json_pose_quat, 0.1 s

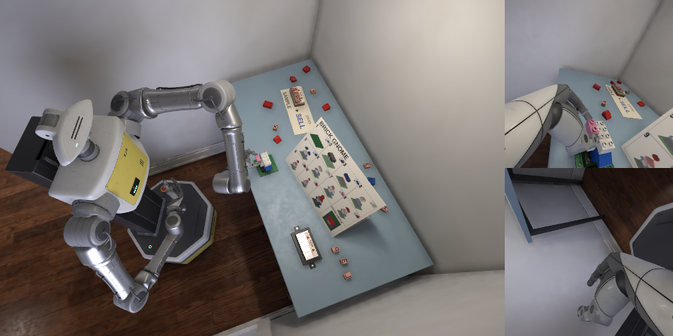R 141 90 719, -55 76 34, 21 52 -83, 26, tips 14 21 134, 16 81 135, 7 47 80, -11 44 71. L 587 168 883, 72 34 -61, 44 -90 2, 15, tips 15 -29 134, 17 -71 135, 7 -49 68, -11 -46 60. Base. Camera 670 -352 1959, -8 40 -91, 99 9 -5
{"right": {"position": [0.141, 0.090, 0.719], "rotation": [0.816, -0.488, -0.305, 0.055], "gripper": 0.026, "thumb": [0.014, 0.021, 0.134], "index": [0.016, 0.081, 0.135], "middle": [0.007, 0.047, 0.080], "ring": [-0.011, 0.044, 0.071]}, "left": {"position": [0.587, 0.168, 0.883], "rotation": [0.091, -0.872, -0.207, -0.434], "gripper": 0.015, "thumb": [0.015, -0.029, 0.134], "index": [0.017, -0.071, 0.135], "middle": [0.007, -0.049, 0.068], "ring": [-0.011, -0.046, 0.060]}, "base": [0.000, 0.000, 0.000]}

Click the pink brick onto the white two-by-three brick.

{"right": {"rotation": [0.816, -0.489, -0.305, 0.055], "middle": [0.006, 0.047, 0.080]}, "left": {"position": [0.591, 0.167, 0.881], "rotation": [0.086, -0.873, -0.205, -0.434], "gripper": 0.000, "thumb": [0.017, -0.050, 0.127], "index": [0.019, -0.052, 0.129], "middle": [0.007, -0.048, 0.068]}}
